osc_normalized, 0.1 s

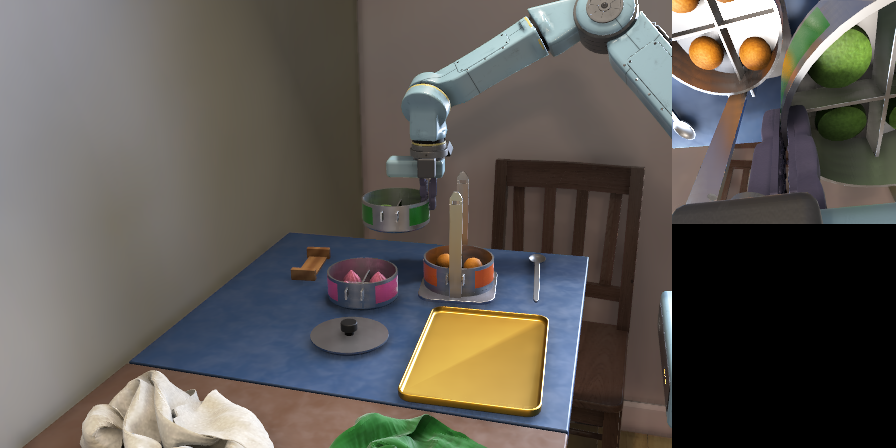R 599 -116 152, -1 0 -100, 99 10 -1, 3. Camera 290 1201 566, 34 -89 -32, -94 -34 -4

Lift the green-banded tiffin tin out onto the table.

[0.053, -0.066, -0.109, 0.000, 0.000, 0.000, 1.00]
